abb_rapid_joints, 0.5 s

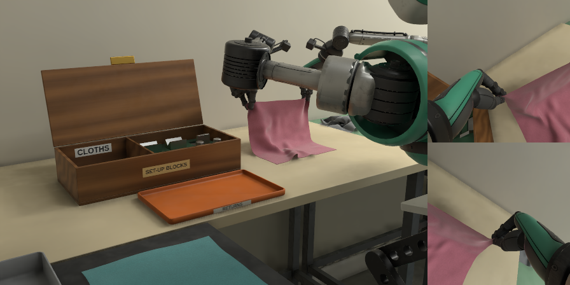R joints 109 38 -93 83 73 -65 52, 661 -129 148, 0 11 -99, 100 0 0, 0, tips 15 41 125, 23 48 125, 6 48 125, -10 43 56, -22 42 51. L joints 110 34 -94 82 73 -65 55, 661 100 147, -1 -12 -99, -100 0 1, 0, tips 14 -39 125, 25 -47 125, 7 -49 126, -10 -43 56, -22 -42 51. Torso joints 203. Base. Camera -514 946 434, 82 -50 -27, -52 -85 -1
T_ROB_R: MoveAbsJ [109.4,37.9,-92.8,83.2,73.0,-64.6,52.2], vmax, fine, tool0;
T_ROB_R: g_MoveTo 0.0;
T_ROB_R: Set_thumb [14.9,40.6,125.2];
T_ROB_R: Set_index [23.5,48.2,125.0];
T_ROB_R: Set_middle [5.9,47.8,124.9];
T_ROB_R: Set_ring [-10.1,42.6,55.9];
T_ROB_R: Set_little [-22.0,42.0,50.9];
T_ROB_L: MoveAbsJ [109.7,34.0,-93.5,81.7,72.9,-64.6,55.0], vmax, fine, tool0;
T_ROB_L: g_MoveTo 0.0;
T_ROB_L: Set_thumb [13.9,-39.0,125.3];
T_ROB_L: Set_index [24.9,-47.1,124.6];
T_ROB_L: Set_middle [7.4,-48.8,126.0];
T_ROB_L: Set_ring [-10.5,-43.3,55.6];
T_ROB_L: Set_little [-22.1,-41.6,50.7];
Set_torso [202.7];
Set_base [0.0,0.0,0.0];

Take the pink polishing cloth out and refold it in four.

T_ROB_R: MoveAbsJ [107.5,36.1,-92.8,79.4,72.6,-62.4,50.6], vmax, fine, tool0;
T_ROB_R: Set_thumb [17.1,59.9,117.8];
T_ROB_R: Set_index [20.7,39.4,121.4];
T_ROB_R: Set_middle [5.4,41.5,120.9];
T_ROB_R: Set_ring [-10.6,42.1,56.5];
T_ROB_R: Set_little [-21.3,41.2,51.5];
T_ROB_L: MoveAbsJ [107.9,32.3,-93.7,77.9,72.2,-62.5,53.5], vmax, fine, tool0;
T_ROB_L: Set_thumb [16.8,-59.5,117.8];
T_ROB_L: Set_index [21.2,-39.5,121.7];
T_ROB_L: Set_middle [5.6,-40.3,121.1];
T_ROB_L: Set_ring [-10.7,-43.0,55.5];
T_ROB_L: Set_little [-21.3,-40.8,51.5];
